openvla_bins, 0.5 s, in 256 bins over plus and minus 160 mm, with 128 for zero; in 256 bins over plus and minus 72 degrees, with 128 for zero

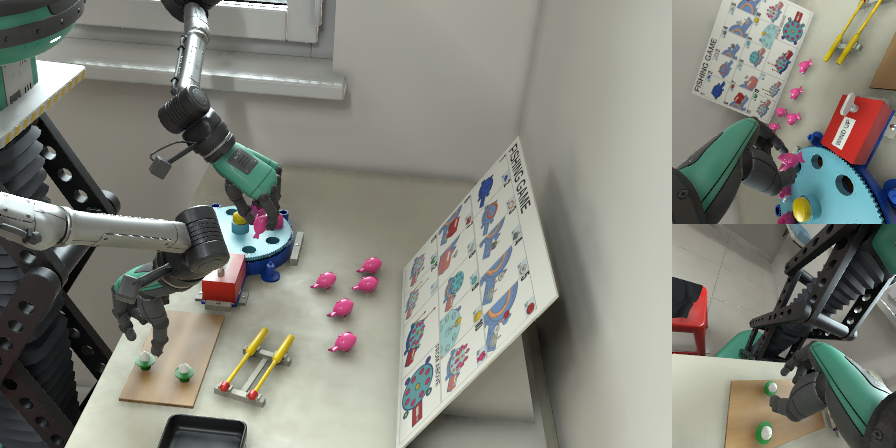R -261 156 1116, -5 86 51, -81 -33 48, 20, tips 15 22 125, 15 71 126, 6 44 74, -10 40 66, -21 39 60. L -122 -4 1349, 13 68 72, -87 -27 41, 11, tips 16 -28 124, 15 -63 125, 6 -45 63, -10 -43 56, -22 -42 51. Base. Camera 1549, 5 -86 -51

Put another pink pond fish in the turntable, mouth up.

128 128 128 128 128 128 54 128 128 128 128 128 128 128 128 128 128 128 128 128 128 128 122 131 128 130 127 126 0 128 128 128 128 128 128 128 128 128 128 128 128 128 128 128 128 128 128
